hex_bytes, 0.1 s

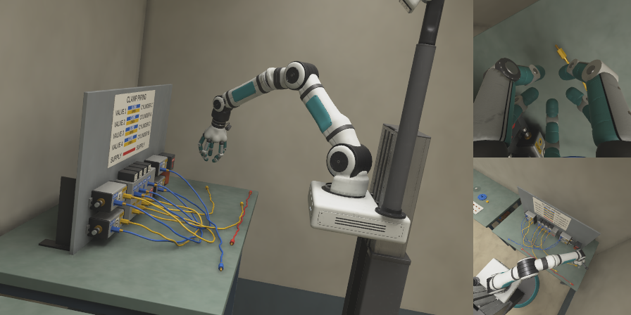R -55 408 2099, -10 96 27, 11 28 -95, 40, tips 0 -28 147, 27 -9 146, 16 22 146, -16 22 146, -26 -8 147. Base. Camera 565, 3 19 98, 99 -15 0

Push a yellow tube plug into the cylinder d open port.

81879988778F832882BF1800800800800800800800800800800800800800800800800800800
